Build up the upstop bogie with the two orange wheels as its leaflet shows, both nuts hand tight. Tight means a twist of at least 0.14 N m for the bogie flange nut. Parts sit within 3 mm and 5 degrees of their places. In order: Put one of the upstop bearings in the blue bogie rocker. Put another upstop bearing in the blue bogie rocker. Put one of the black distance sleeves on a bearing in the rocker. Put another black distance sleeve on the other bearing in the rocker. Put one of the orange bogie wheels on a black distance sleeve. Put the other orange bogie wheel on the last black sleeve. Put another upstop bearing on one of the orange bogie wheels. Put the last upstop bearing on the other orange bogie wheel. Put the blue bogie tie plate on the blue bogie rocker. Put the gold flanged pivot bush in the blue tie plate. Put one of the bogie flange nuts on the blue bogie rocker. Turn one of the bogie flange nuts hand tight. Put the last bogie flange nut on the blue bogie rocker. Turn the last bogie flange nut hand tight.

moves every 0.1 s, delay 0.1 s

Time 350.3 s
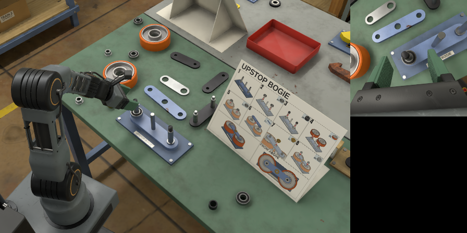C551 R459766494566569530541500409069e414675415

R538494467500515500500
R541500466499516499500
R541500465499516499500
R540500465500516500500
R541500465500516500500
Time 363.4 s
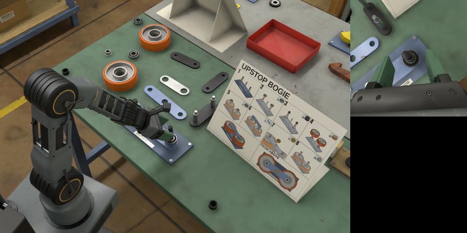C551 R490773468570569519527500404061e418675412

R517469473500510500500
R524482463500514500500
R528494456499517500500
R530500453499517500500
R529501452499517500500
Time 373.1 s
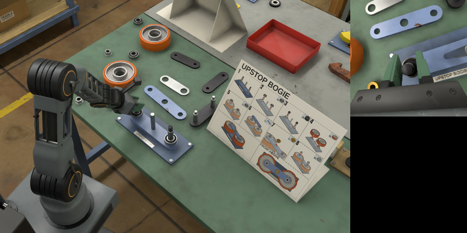C551 R463784503558569543559500419028e420681433

R500505499
R500505499
R500505499
R500504499
hold
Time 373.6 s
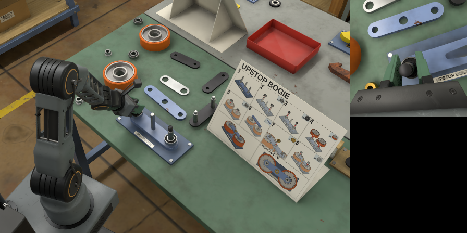C551 R463786503558569543559500419028e421682435

R500502499499500500500
hold
hold
R500500500500500500500
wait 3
R500500500500500500515
hold
hold
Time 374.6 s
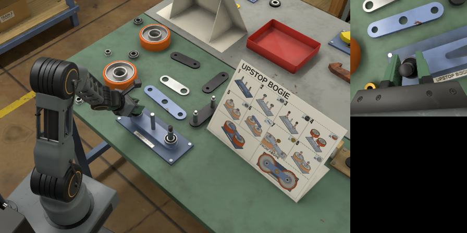C551 R463786503558569543559500419028e421682435

hold
hold
hold
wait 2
R496493497
R492485494
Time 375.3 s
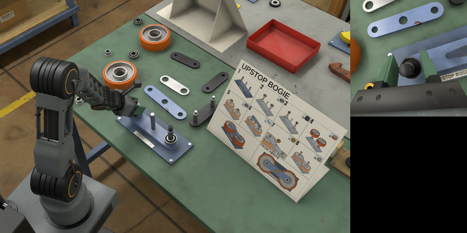C551 R462785503558569543559500419043e420681434

R486477495500499500500
R481473501500497500509
R473474512500493500500
R466477523500489500500
R462482531500487500500
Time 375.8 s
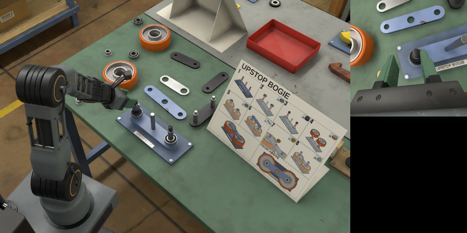C551 R451773505555569547565500424043e414677423

R460487534500487500500
R460493535500487500500
R459497535500487500500
R458499536500487500500
R459500536500488501500
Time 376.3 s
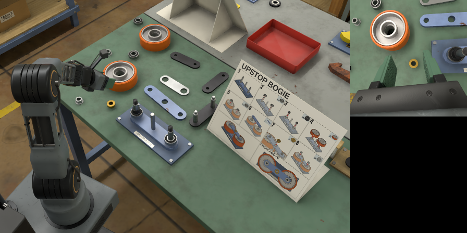C551 R426768526541570559583499444052e410679430

R459500536501489501500
R458500536501490500500
R458501535500490500500
R459502535500490500500
R460507534501491500500
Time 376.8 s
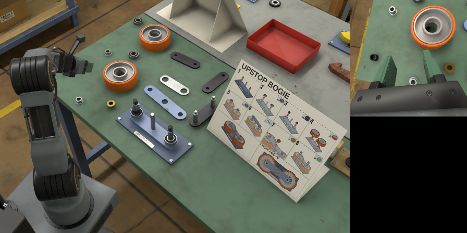C551 R403768545528570566592499461052e403685443

R460513534501492500500
R462521533500492501500
R466526531500493501500
R475530526501495500500
R483532521501496500500
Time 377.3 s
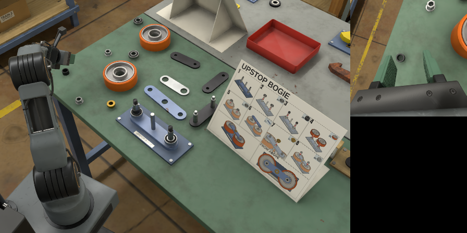C551 R383780562519570569596499474052e395699459

R492528515
R499521509
R501511504
hold
R501500500
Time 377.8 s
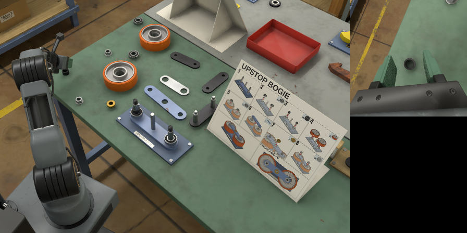C551 R381789566518569570597500476052e393706464

hold
hold
hold
R499507502
R499514505
R499518505
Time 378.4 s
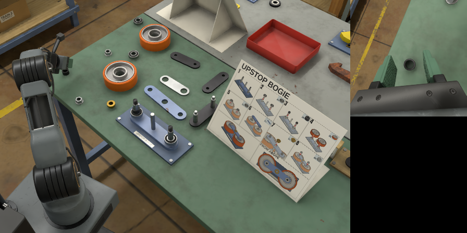C551 R381791567518569570597500476052e392709466

R499518504
R499517502
R500514501
R500507500
R500502500
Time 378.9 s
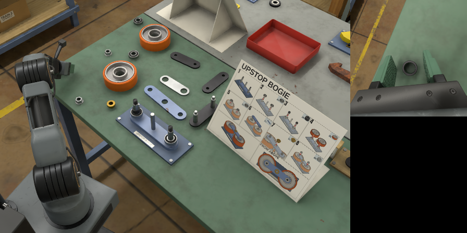C551 R380800569518569570597500476052e392714469

hold
R500499500500500500464
hold
hold
hold
hold
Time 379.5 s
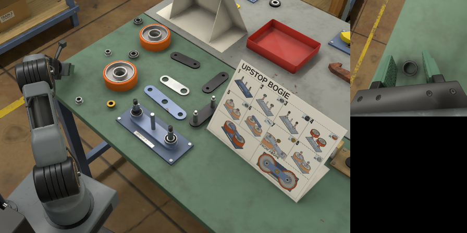C551 R380800569518569570597500476036e392714469

hold
hold
hold
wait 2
R500491499
R501481497
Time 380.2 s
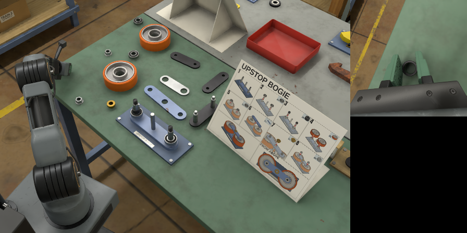C551 R380799568518569570597500476027e392713468

R503474489
R505472478
R507475465
R511481456
R517486454499501500500
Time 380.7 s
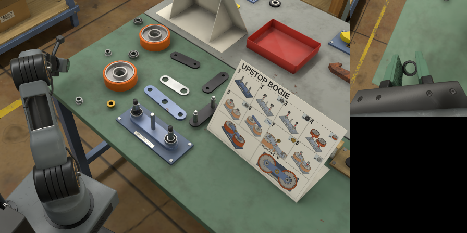C551 R383786557517569570597500476027e395697456

R524488455499503500500
R533490459499505500500
R539491465499507500500
R543492469499509500500
R545493470500510499500
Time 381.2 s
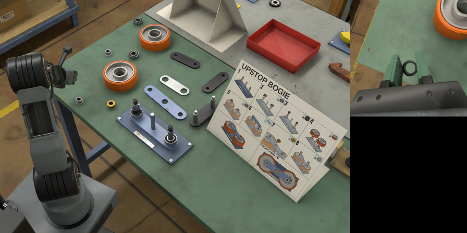C551 R402779533524570568594500466027e403684441

R545493470500510499500
R544492471500510500500
R545492471500511500500
R545493471499512500500
R545493471499513500500
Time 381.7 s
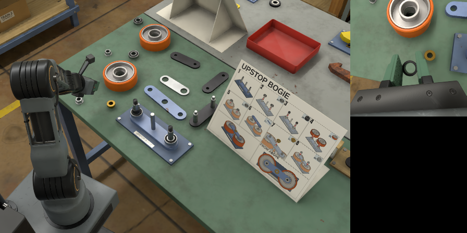C551 R426775517537569562586500449027e410678428

R546492470500513499500
R546492470500513499500
R545492470500514500500
R545492470500515500500
R545492471500515499500
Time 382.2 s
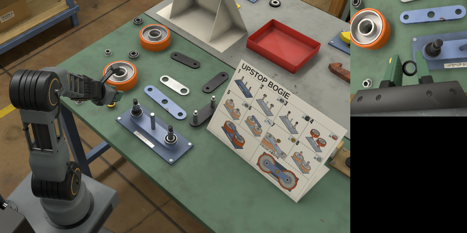C551 R449771503549569552572501431027e414675416

R545492471499515499500
R545492470499515500500
R544492470500515500500
R544492470500515499500
R545491471500515499500
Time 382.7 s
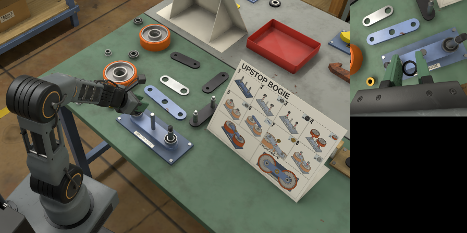C551 R473766486562570537551500414027e415675410

R544492471500515500500
R541497472500514500500
R535503476499511499500
R522509485499507499500
R509513494500504500500
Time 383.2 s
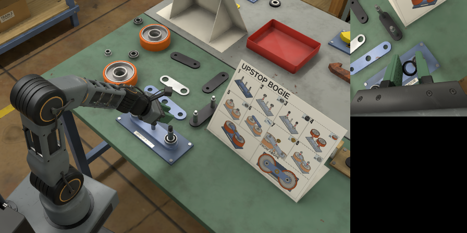C551 R494765472569570521529500404027e419675412

R503509498
hold
R500500500
hold
hold
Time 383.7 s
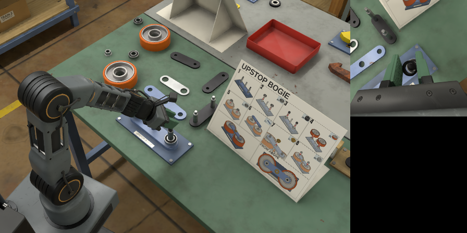C551 R496768471569570520527500404027e420676414

R501502500
R502504500
R502505500
R501505500
R500506500
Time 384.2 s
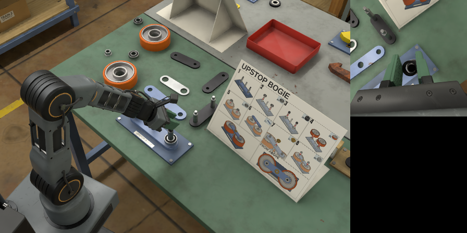C551 R496771471569569520527500404027e422676416

R500506500
R500505500
R500505500
R499506500
R499506499
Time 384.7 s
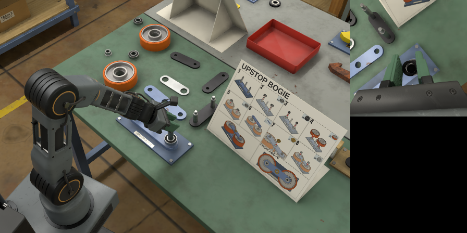C551 R496774471569569520527500404027e424677418

R500505499
R500505500
R500506500
R500506500
R501506501
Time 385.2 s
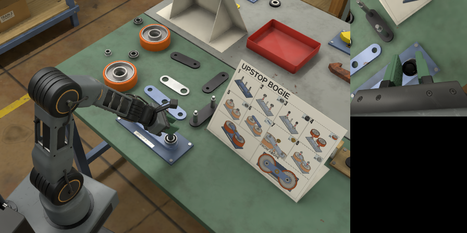C551 R496777471569569520527500404027e425677420

R500505500
R500505500500500500500
R500506500
R500505500
R500505500
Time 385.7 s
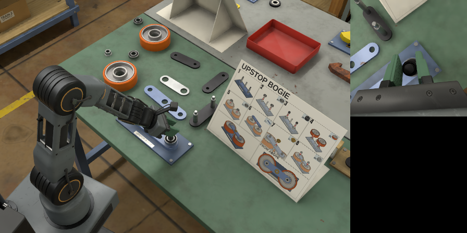C551 R496780471569569520527500404027e427678422

R500505500
R500506500
R500506500
R500505500
R500505500
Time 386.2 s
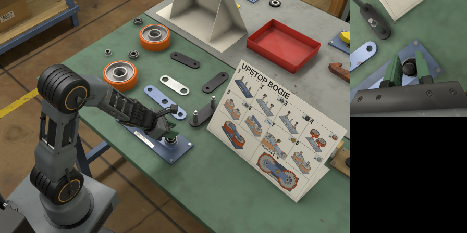C551 R496783471569569520527500404027e429679424

R500505500
R500505500
R500505500
R500505500
R500505500
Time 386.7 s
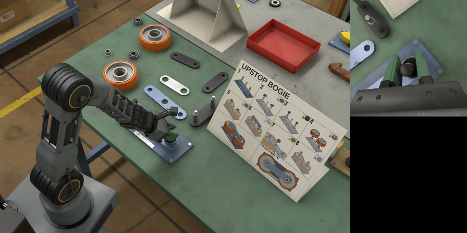C551 R496786471569569520528500404027e431680426

R500503500
R500502500
hold
hold
R500500500500500500500
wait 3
R500500500500500500516
hold
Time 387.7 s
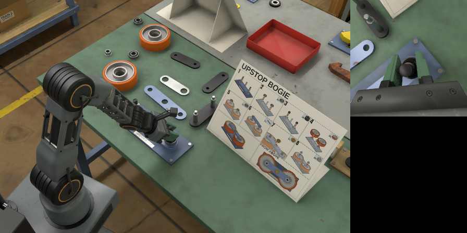C551 R496786471570569520528500404029e431680426

hold
hold
hold
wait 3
R496494499
R492486498500500501500
